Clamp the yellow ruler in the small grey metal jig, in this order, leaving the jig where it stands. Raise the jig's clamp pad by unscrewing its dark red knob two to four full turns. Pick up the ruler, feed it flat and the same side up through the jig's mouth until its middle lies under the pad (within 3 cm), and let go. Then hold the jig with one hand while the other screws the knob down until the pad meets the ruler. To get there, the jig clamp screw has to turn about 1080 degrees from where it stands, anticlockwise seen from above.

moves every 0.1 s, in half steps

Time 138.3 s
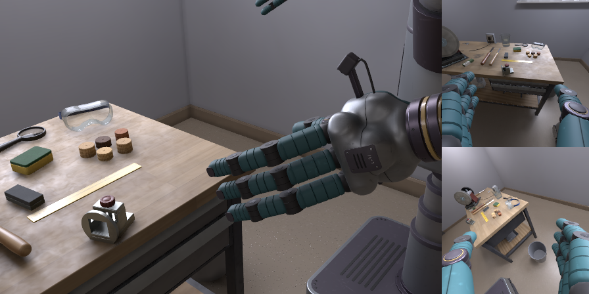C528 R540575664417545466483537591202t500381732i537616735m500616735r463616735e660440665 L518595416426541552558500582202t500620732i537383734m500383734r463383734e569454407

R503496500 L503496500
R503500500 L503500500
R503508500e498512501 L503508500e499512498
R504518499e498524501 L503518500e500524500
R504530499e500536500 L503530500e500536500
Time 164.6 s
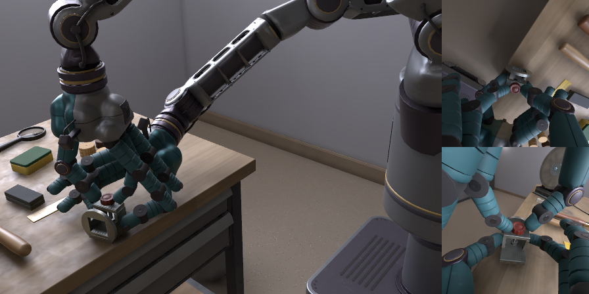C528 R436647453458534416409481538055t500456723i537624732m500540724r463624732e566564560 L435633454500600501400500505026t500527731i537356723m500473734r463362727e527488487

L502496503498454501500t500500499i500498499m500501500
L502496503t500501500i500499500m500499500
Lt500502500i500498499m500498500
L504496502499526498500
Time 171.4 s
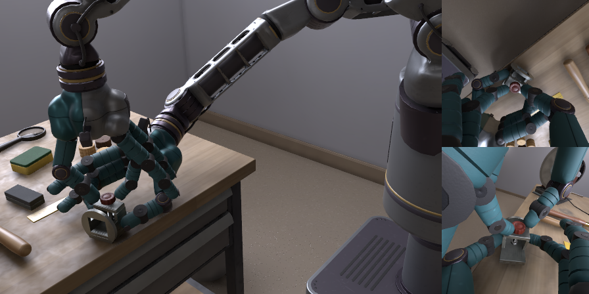C528 R436647453458534416409481538055t500455723i537624732m500539724r463624732e566564560 L435632455500600500401500485029t500528731i537364728m500471734r463364728e526488489

L504496499498582501500
L504496499500606500500
L503494498502610499500e502508456
L502494499502610499500
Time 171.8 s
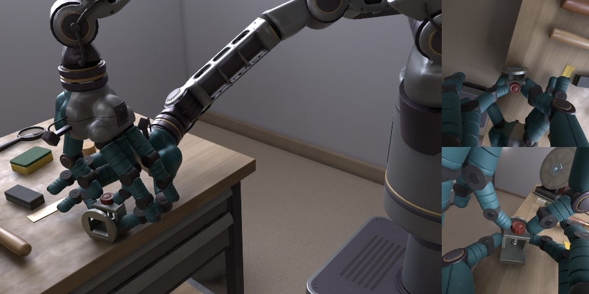C528 R436647453458534416410481538055t500455723i537624732m500539724r463624732e566564560 L435633455500600499414501551031t500529732i537364727m500470734r463365728e528487483

L502496499503610500500
L503494500503596500500
L504494499503554500500
hold
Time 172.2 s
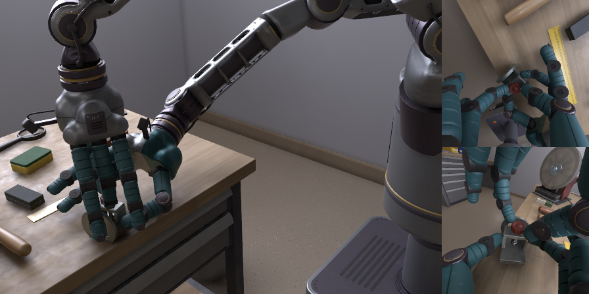C528 R436647453458534416409481538055t500455723i537624732m500539724r463624732e566564560 L435632455500600500464500593031t500529732i537364727m500470734r463365728e530487477

L503496500500498500500
Lm500501500
hold
Lt500499500i500472479m500503500r500471479
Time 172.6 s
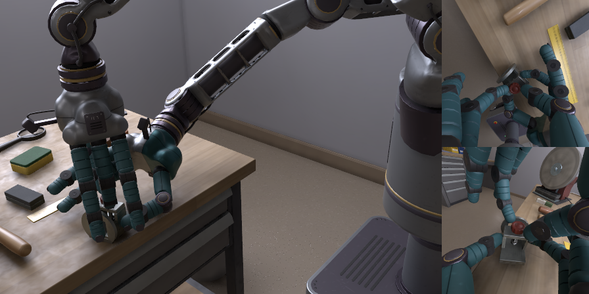C528 R436647453458534416409481538055t500455723i537624732m500539724r463624732e566564560 L435632455500600500463500593031t500529732i537364727m500470734r463365728e530487477

L504496499m500504500
L504496499501502502500m500501500r500478483
Lt500496499i500497497m500505498r500496496
L503496500500486500500t500493498i500507506m500510497r500506505
